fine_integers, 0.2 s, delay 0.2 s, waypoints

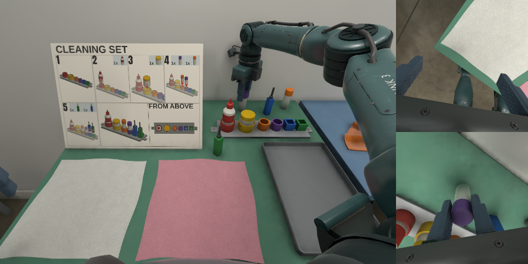R 587 -443 65, -1 -1 -100, 35 -94 1, 27. L 386 229 164, 0 0 -100, 0 -100 0, 110. Base. Head -25 42. Camera 105 -35 435, 67 -31 -67, -42 -91 0
58713,-44339,6517,30805,5632,-254,2746,38645,22944,16424,31407,26,2,11000,0,0,0,-4370,7328

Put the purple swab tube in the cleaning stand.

58713,-44339,7517,30788,5578,-150,2081,38648,22942,16430,31407,26,5,11000,9,-19,4,-4365,7327
